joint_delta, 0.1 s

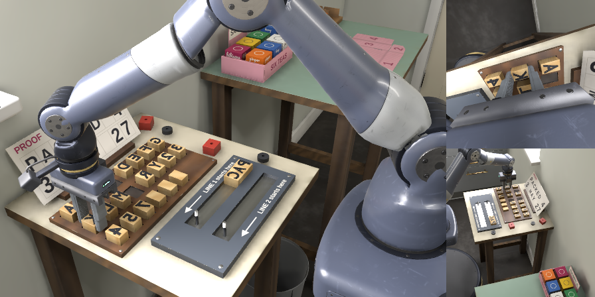R joints -27 55 65 0 60 -63, 557 251 28, 0 0 -100, 100 -1 0, 33. Torso joints 459. Base. Camera 37 655 607, 42 -71 -57, -86 -50 -1

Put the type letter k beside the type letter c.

R500489497500514500492 B500500500
